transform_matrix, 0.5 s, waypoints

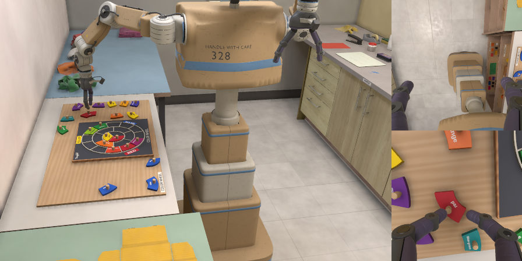R -269 -615 74, 1 0 -100, 98 -20 1, 28, tips 0 -23 146, 0 22 146. L 393 109 509, 0 0 -100, 0 -100 0, 126, tips 0 75 146, 0 -74 147. Base. Camera 1491 -443 897, -85 18 -49, 19 98 3
right matrix: 0.199 0.980 0.012 -0.269 0.980 -0.199 0.002 -0.615 0.005 0.011 -1.000 0.074; gripper: 0.028; thumb: 0.000 -0.023 0.146; index: 0.000 0.022 0.146
left matrix: 1.000 0.000 -0.002 0.393 0.000 -1.000 -0.003 0.109 -0.002 0.003 -1.000 0.509; gripper: 0.126; thumb: 0.000 0.075 0.146; index: 0.000 -0.074 0.147
base: 0.000 0.000 0.000

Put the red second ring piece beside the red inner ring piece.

right matrix: 0.281 0.960 0.001 -0.289 0.960 -0.281 0.003 -0.622 0.003 0.001 -1.000 0.057
left matrix: 1.000 0.000 -0.002 0.393 0.000 -1.000 -0.002 0.109 -0.002 0.002 -1.000 0.509
